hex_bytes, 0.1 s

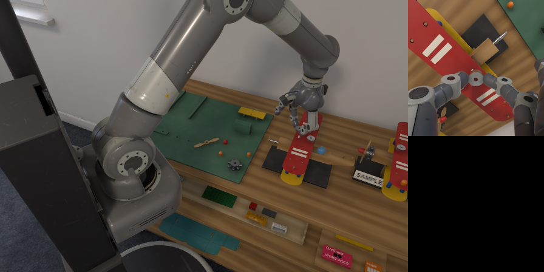R 318 682 796, 0 100 2, -32 -2 95, 22, tips 0 -24 176, 30 98 175, 0 21 178, -30 99 175. Base. Camera 1636, -1 67 74, 100 2 0

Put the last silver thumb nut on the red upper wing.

7F37E9803800800800F4B800800800800800800800800800800800800800800800
